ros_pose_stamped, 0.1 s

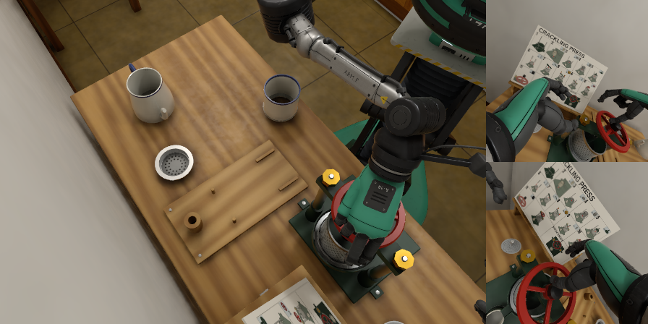R 554 21 298, 0 1 -100, 98 17 1, 62, tips 30 19 125, 23 96 126, 6 96 126, -10 40 66, -21 39 60. L 530 213 320, 15 -89 -42, -99 -17 0, 53, tips 14 -13 125, 23 -80 126, 6 -81 126, -10 -40 66, -21 -39 60. Base. Camera 790 -36 917, -33 -27 -91, -58 81 -3
right_pose: {position: {x: 0.5542, y: 0.0215, z: 0.2976}, orientation: {x: -0.643, y: -0.766, z: -0.006, w: 0.003}}
right_gripper: {position: 0.0624}
right_thumb: {thumb_x: 0.0304, thumb_y: 0.0186, thumb_z: 0.1253}
right_index: {index_x: 0.0233, index_y: 0.0961, index_z: 0.1258}
right_middle: {middle_x: 0.0065, middle_y: 0.0959, middle_z: 0.1255}
right_ring: {ring_x: -0.0099, ring_y: 0.0402, ring_z: 0.0659}
right_little: {little_x: -0.0211, little_y: 0.0386, little_z: 0.0596}
left_pose: {position: {x: 0.5302, y: 0.2128, z: 0.3200}, orientation: {x: 0.645, y: -0.543, z: 0.410, w: 0.348}}
left_gripper: {position: 0.0525}
left_thumb: {thumb_x: 0.0144, thumb_y: -0.0128, thumb_z: 0.1246}
left_index: {index_x: 0.0235, index_y: -0.0802, index_z: 0.1259}
left_middle: {middle_x: 0.0064, middle_y: -0.0806, middle_z: 0.1257}
left_ring: {ring_x: -0.0098, ring_y: -0.0404, ring_z: 0.0662}
left_little: {little_x: -0.0210, little_y: -0.0387, little_z: 0.0597}
base: {forward: 0.0000, left: 0.0000, turn_left: 0.000}

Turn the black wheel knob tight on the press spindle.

right_pose: {position: {x: 0.5374, y: 0.0209, z: 0.2941}, orientation: {x: -0.636, y: -0.772, z: -0.001, w: 0.001}}
right_gripper: {position: 0.0899}
right_thumb: {thumb_x: -0.0004, thumb_y: -0.0104, thumb_z: 0.1203}
right_index: {index_x: 0.0233, index_y: 0.0963, index_z: 0.1258}
right_middle: {middle_x: 0.0065, middle_y: 0.0961, middle_z: 0.1255}
right_ring: {ring_x: -0.0099, ring_y: 0.0404, ring_z: 0.0655}
right_little: {little_x: -0.0207, little_y: 0.0386, little_z: 0.0597}
left_pose: {position: {x: 0.5280, y: 0.2094, z: 0.3220}, orientation: {x: 0.645, y: -0.544, z: 0.410, w: 0.346}}
base: {forward: 0.0002, left: -0.0001, turn_left: 0.000}
